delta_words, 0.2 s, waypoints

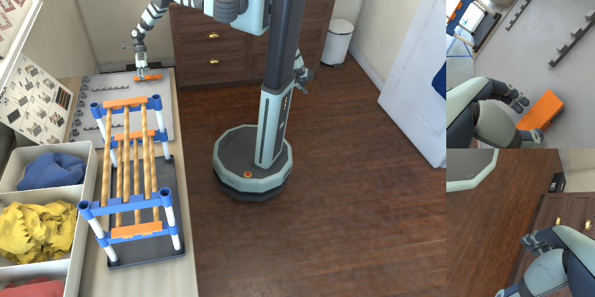R 463 1296 1680, 42 84 34, -86 25 44, 81, tips 13 -10 103, 18 89 104, 3 90 105, -11 90 102. L -418 1000 1421, 0 100 0, -18 0 98, 33, tips 13 -16 104, 20 -62 105, 5 -62 105, -8 -33 55. Base. Camera 1854, 0 74 67, 100 0 0

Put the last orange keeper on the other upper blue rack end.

R right 0 tipaway 0 L down 15 tipright 1 close 20t500500500i500504500m500503501r500500500 B500500500
